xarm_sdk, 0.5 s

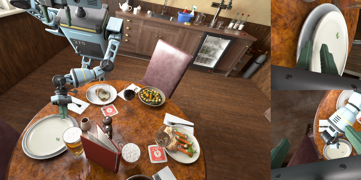R 432 14 457, 0 0 -100, 0 100 0, 110. L 744 127 46, 69 39 -61, 70 -19 68, 19. Camera 1149 497 705, -75 0 -66, -13 98 15
right.set_servo_cartesian([431.8, 13.6, 456.8, -179.9, -0.1, 179.9])
right.set_gripper_position(850)
left.set_servo_cartesian([743.8, 127.0, 45.7, 131.5, -23.9, 99.6])
left.set_gripper_position(144)

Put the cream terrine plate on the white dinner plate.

right.set_servo_cartesian([431.7, 13.4, 456.9, -179.9, -0.1, 179.9])
left.set_servo_cartesian([728.6, 131.3, 59.6, 131.3, -23.8, 99.7])
left.set_gripper_position(142)
